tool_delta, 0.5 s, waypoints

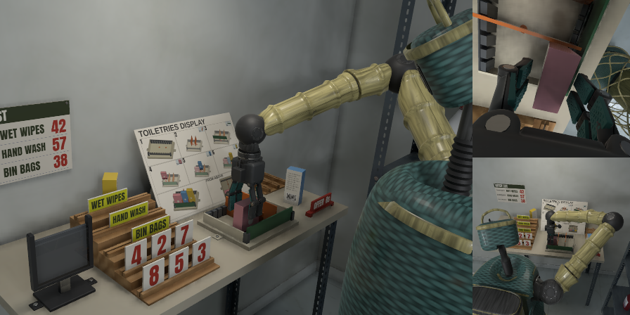R 66 562 1187, 1 100 -1, 74 -1 -67, 64. Base. Camera 659, 2 33 94, 100 -7 0

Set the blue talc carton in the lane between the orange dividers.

R499500460500500500499 B500500500
